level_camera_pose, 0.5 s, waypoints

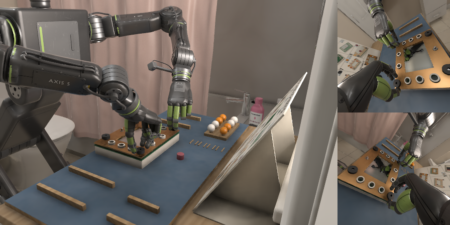R -68 348 688, -1 100 1, 58 0 81, 27, tips 15 26 124, 24 68 125, 7 68 125, -10 41 66, -22 39 60. L 27 349 854, 1 100 0, 10 0 100, 28, tips 15 -26 124, 24 -68 126, 6 -69 125, -10 -40 66, -22 -39 59. Base. Camera 423, 1 34 94, 100 -3 0
R483587422499600501558500581027t500500500i500500500m500500500r500500500l500500500 L507587464501600500510500600028t500500500i500500500m500500500r500500500l500500500 B500500500

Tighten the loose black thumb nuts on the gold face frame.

R483587422499600500516500599028t501501500i500499500m500499500r500500499 L506587464499600500466500594028i500499499r500500499l500500501
